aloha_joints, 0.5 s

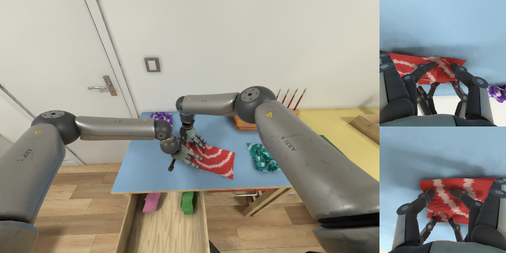R joints 97 -4 -126 59 -60 23 -99, 630 -5 800, 3 -1 -100, -24 -97 0, 30, tips 0 -25 145, 23 99 132, 0 22 146, -23 102 130. L joints 86 25 -105 107 -59 -27 48, 540 24 799, 36 -19 -91, 47 88 0, 30, tips 0 25 145, 23 -101 131, 0 -23 146, -23 -103 129. Torso joints 678. Base. Camera 138 -1 1409, 73 -2 -69, -3 -100 0
[1.505, 0.440, -1.830, 1.865, -1.031, -0.470, 0.840, 0.24, 0.000, 0.025, 0.145, 0.023, -0.101, 0.131, 0.000, -0.023, 0.146, -0.023, -0.103, 0.129, 1.696, -0.076, -2.204, 1.023, -1.054, 0.393, -1.729, 0.24, 0.000, -0.025, 0.145, 0.023, 0.099, 0.132, 0.000, 0.022, 0.146, -0.023, 0.102, 0.130, 0.678, 0.000, 0.000, 0.000]

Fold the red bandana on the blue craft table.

[1.502, 0.440, -1.831, 1.860, -1.026, -0.467, 0.835, 0.25, 0.000, 0.026, 0.146, 0.023, -0.103, 0.129, 0.000, -0.024, 0.146, -0.023, -0.103, 0.129, 1.690, -0.082, -2.210, 1.005, -1.052, 0.400, -1.736, 0.24, 0.000, -0.026, 0.145, 0.023, 0.103, 0.128, 0.000, 0.023, 0.147, -0.023, 0.103, 0.129, 0.677, 0.000, 0.000, 0.001]
